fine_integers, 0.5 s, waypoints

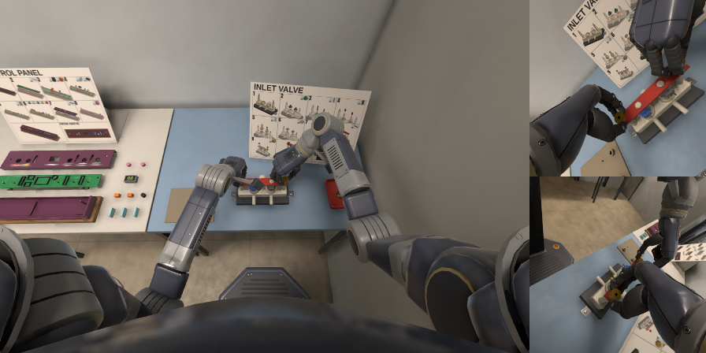R 453 -69 129, 0 -1 -100, -33 94 -1, 15, tips 14 30 124, 25 60 126, 5 60 125, -10 40 61, -21 39 55. L 450 86 129, 0 0 -100, -98 19 1, 15, tips 15 -31 124, 25 -61 126, 6 -62 125, -10 -40 59, -21 -40 54. Base. Head 0 62. Camera 98 0 817, 47 0 -88, 0 -100 0
45347,-6915,12858,5271,-30951,88,1512,1421,3008,12404,2491,6003,12582,540,6037,12457,-974,4048,6121,-2073,3941,5540,45049,8627,12888,20032,-24185,-92,1526,1549,-3122,12379,2515,-6107,12577,612,-6189,12488,-971,-4015,5927,-2118,-3982,5383,0,0,0,-4,10807

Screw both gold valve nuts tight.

45371,-6859,12894,-7555,-30472,71,40,1756,4557,11900,2203,4963,12187,550,5455,12182,-969,4141,5663,-2122,4065,5148,45049,8627,12888,8707,-30210,60,47,1730,-4917,11789,2206,-4798,12110,604,-5463,12123,-966,-4180,5587,-2139,-4141,5077,-18,20,1,-28,10796
